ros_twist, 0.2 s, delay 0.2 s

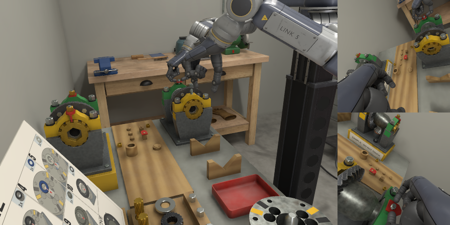R 380 -209 179, 2 12 -99, 100 5 2, 10, tips 18 29 106, 18 64 108, 6 45 62, -11 43 56, -22 42 51. L 439 201 289, 0 0 -100, -50 87 0, 27, tips 15 -17 124, 15 -76 125, 6 -43 74, -10 -40 66, -22 -39 60. Base. Camera 720 835 505, -25 -89 -39, -96 29 -5

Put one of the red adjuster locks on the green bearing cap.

right_twist: {linear: {x: 0.001, y: 0.000, z: -0.003}, angular: {x: 0.00, y: 0.00, z: 0.00}}
right_gripper: {position: 0.000}
right_thumb: {thumb_x: 0.000, thumb_y: 0.000, thumb_z: 0.000}
right_index: {index_x: 0.000, index_y: 0.000, index_z: 0.000}
right_middle: {middle_x: 0.000, middle_y: 0.000, middle_z: 0.000}
right_ring: {ring_x: 0.000, ring_y: 0.000, ring_z: 0.000}
right_little: {little_x: 0.000, little_y: 0.000, little_z: 0.000}
left_twist: {linear: {x: 0.000, y: 0.000, z: 0.000}, angular: {x: 0.00, y: 0.00, z: 0.00}}
left_gripper: {position: 0.027}
left_thumb: {thumb_x: 0.000, thumb_y: 0.000, thumb_z: 0.000}
left_index: {index_x: 0.000, index_y: 0.000, index_z: 0.000}
left_middle: {middle_x: 0.000, middle_y: 0.000, middle_z: 0.000}
left_ring: {ring_x: 0.000, ring_y: 0.000, ring_z: 0.000}
left_little: {little_x: 0.000, little_y: 0.000, little_z: 0.000}
cmd_vel: {linear: {x: 0.000, y: 0.000}, angular: {z: 0.00}}
